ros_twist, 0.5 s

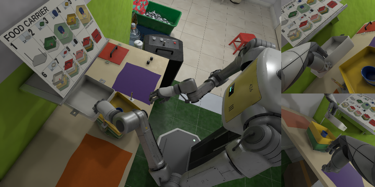R 433 -38 923, 27 13 -95, 86 41 30, 49, tips 13 18 135, 25 83 135, 6 83 136, -12 84 132. L 686 201 1036, 35 -10 -93, -86 36 -36, 0, tips 18 -46 133, 25 -60 136, 5 -56 135, -12 -53 131. Base. Camera 466 534 1817, 8 -55 -83, -93 -33 14

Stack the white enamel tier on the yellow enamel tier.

right_twist: {linear: {x: 0.000, y: 0.000, z: 0.000}, angular: {x: 0.00, y: 0.00, z: 0.00}}
right_gripper: {position: 0.049}
right_thumb: {thumb_x: 0.000, thumb_y: 0.000, thumb_z: 0.000}
right_index: {index_x: 0.000, index_y: 0.000, index_z: 0.000}
right_middle: {middle_x: 0.000, middle_y: 0.000, middle_z: 0.000}
right_ring: {ring_x: 0.000, ring_y: 0.000, ring_z: 0.000}
left_twist: {linear: {x: -0.203, y: -0.043, z: 0.021}, angular: {x: 0.04, y: 0.03, z: -0.30}}
left_gripper: {position: 0.000}
left_thumb: {thumb_x: -0.003, thumb_y: 0.000, thumb_z: 0.003}
left_index: {index_x: 0.000, index_y: 0.000, index_z: 0.000}
left_middle: {middle_x: 0.000, middle_y: 0.000, middle_z: 0.000}
left_ring: {ring_x: 0.000, ring_y: 0.000, ring_z: 0.000}
cmd_vel: {linear: {x: 0.000, y: 0.000}, angular: {z: 0.000}}
